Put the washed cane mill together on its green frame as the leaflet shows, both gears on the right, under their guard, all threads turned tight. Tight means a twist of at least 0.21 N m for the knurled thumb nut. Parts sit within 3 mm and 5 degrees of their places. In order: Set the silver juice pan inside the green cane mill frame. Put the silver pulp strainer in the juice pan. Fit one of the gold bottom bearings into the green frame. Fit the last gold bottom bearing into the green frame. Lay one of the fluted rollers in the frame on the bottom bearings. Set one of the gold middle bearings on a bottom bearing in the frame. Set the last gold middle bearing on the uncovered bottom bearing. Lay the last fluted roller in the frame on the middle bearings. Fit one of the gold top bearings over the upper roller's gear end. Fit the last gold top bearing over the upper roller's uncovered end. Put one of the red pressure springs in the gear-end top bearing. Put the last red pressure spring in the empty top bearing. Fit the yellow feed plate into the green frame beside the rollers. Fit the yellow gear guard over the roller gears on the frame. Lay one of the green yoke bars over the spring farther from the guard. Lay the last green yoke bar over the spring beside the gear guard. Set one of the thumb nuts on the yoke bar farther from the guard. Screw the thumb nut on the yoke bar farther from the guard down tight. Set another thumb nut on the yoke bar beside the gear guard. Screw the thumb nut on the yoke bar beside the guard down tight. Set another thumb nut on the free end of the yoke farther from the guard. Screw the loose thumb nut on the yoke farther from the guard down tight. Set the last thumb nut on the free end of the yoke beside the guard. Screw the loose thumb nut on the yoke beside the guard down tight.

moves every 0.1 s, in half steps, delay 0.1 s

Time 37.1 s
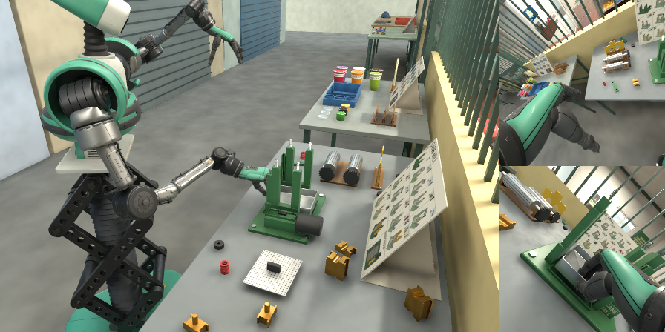C526 R516667526543589486589455491000t515539623i521553625m504550625r488548622l473549609e420636467 L474571623499600500402499478096t515512623i521394624m504394625r487393622l472396602e392565661

R499514502
R499508502501500498500
R500504500
hold
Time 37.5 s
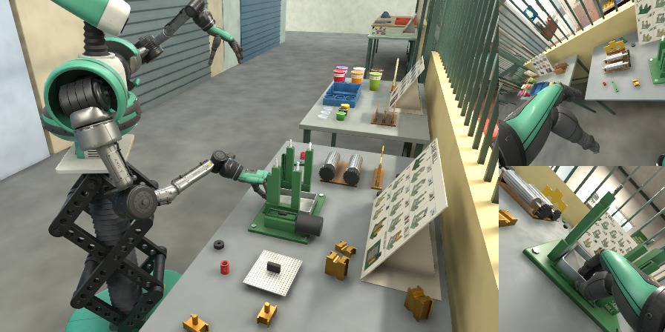C526 R516669526544589486589455491000t515539623i521553625m504550625r488548622l473549609e420636468 L474571623499600500402499478096t515512623i521394624m504394625r487393622l472396602e392565661

hold
Rt495521491m501490494r500495497
hold
hold
Rm496493496r501495497
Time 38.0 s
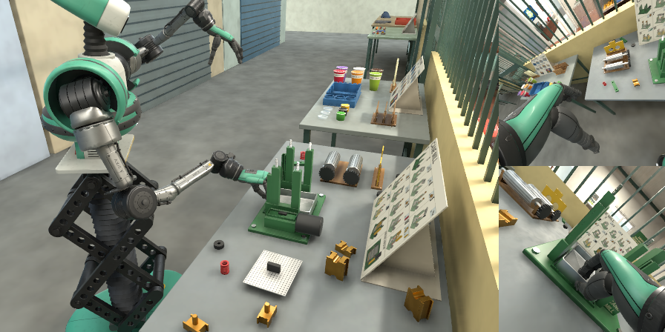C526 R516669526544589486589455491000t515539623i521553625m508550625r487547622l473549609e420636468 L474571623499600500402499478096t515512623i521394624m504394625r487393622l472396602e392565661

hold
R498490499t496522490m497492495r502494497
R498482499m501490493
R500482500
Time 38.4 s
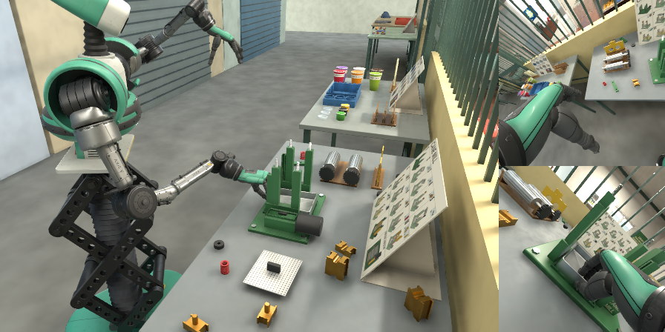C526 R516668526544589486589455491000t515539623i521553625m503550625r488548622l473549609e420636467 L474571623499600500402499478096t515512623i521394624m504394625r487393622l472396602e392565661

R500490500m500490494r501495497
R500494500m497492496
hold
Rm501490494r501496498
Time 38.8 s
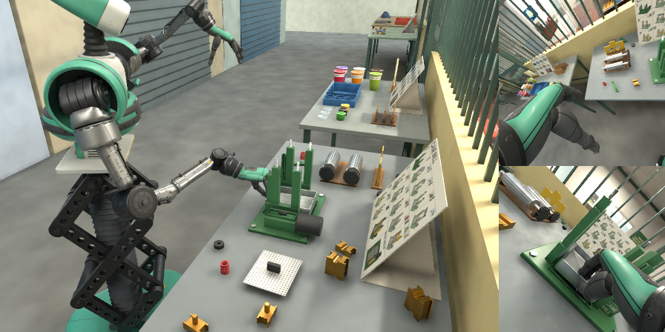C526 R516666526544589486589455491000t515539623i521552625m504550625r488547621l473549609e420636467 L474571623499600500402499478096t515512623i521394624m504394625r487393622l472396602e392565661

hold
Rm499491495
hold
hold
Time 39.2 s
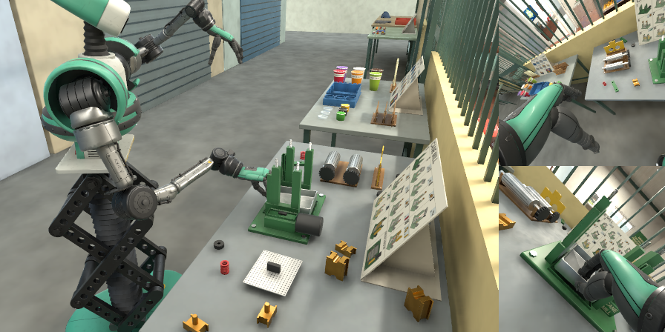C526 R516666526544589486589455491000t515539623i521552625m505550625r488548622l473549609e420636467 L474571623499600500402499478096t515512623i521394624m504394625r487393622l472396602e392565661

R500498500500502500500m501490494
R500498500502502501500
R501502503504502501500
R499506502
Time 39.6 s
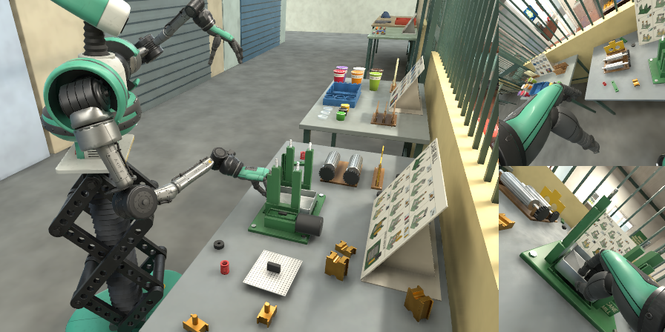C526 R516666526543589486589456489000t515539623i521552625m502549624r488548622l473549609e420636468 L474571623499600500402499478096t515512623i521394624m504394625r487393622l472396602e392565661

R500508500
R501508498
R500506500
Rt497522491m503489494
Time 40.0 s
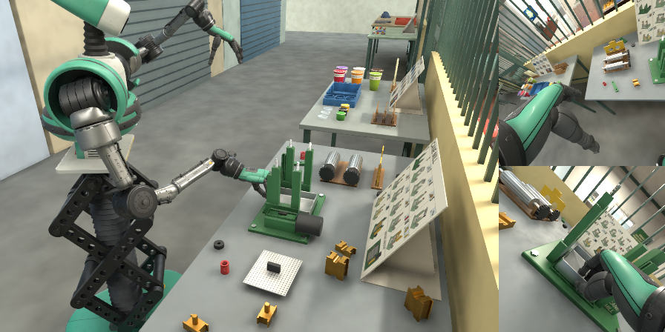C526 R516668526542590487589456489000t515539623i521552625m502549624r488548622l473549609e420636468 L474571623499600500402499478096t515512623i521394624m504394625r487393622l472396602e392565661

R498500499
hold
Rm499492495
hold
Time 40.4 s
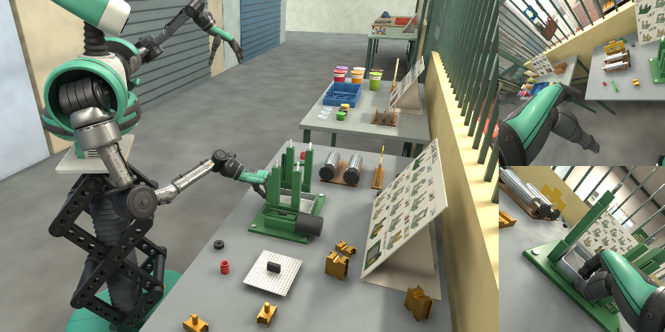C526 R516669526542590487589456489000t516538624i521552625m507549625r488548622l473549609e420636468 L474571623499600500402499478096t515512623i521394624m504394625r487393622l472396602e392565661

hold
R500498500500500500500t498512496i499490496m501496498r500498499
Rt501500500i500499500m502500500r500499500
Rt500499500i500501500m502501500r500501500l500501500
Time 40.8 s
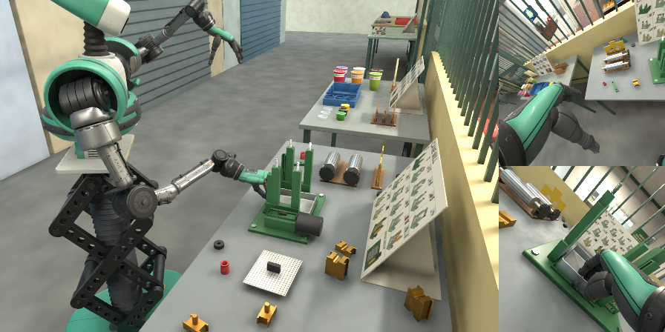C526 R516669526542590487589457489000t516538624i521553625m505550625r488548622l473549609e420636468 L474571623499600500402499478096t515512623i521394624m504394625r487393622l472396602e392565661

Rt500498500i500501500m501501500r500502500l500502500
Rt499498499i500501499m500502499r500503500l500503500
R500498500t499498499i500502499m500502499r500503500l500504500
Rt499492500i500509500m500511500r501507500l500508500
